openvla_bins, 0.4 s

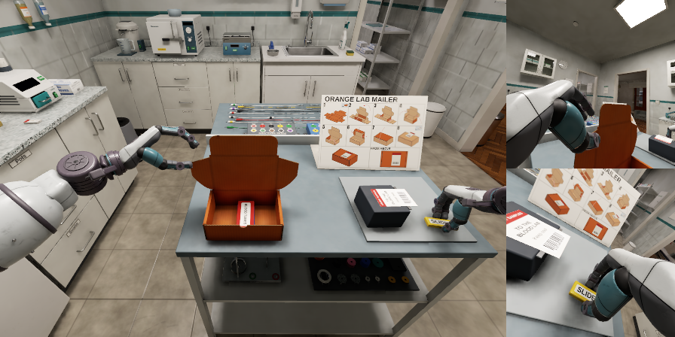R 596 160 727, 1 78 63, 19 -62 76, 29, tips 21 28 153, 30 77 155, 6 77 154. L -181 -42 653, 86 26 43, -19 96 -20, 40, tips 21 -28 153, 30 -88 154, 6 -88 155. Base. Head 0 38. Camera 1456, 0 -79 -62

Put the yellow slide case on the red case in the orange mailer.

128 113 116 128 128 128 30 128 128 128 128 128 128 128 128 128 128 128 128 128 128 128 85 128 128 128 128 128 128 128 128 128 128 128 128 128 128
